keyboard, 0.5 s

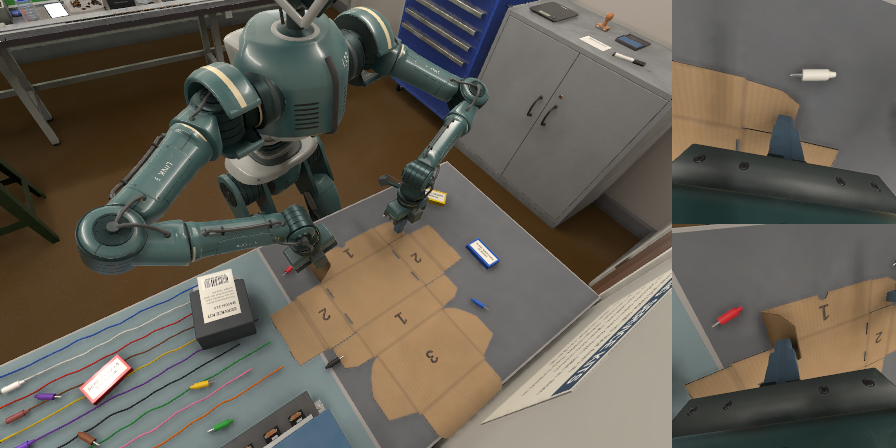R 26 750 448, 26 95 18, 78 -32 54, 0. L 251 798 603, 1 100 -1, 82 0 57, 0. Base. Camera 813, 7 79 60, 100 -9 0

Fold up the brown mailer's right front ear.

R> d24 f40 w16 i3 l4
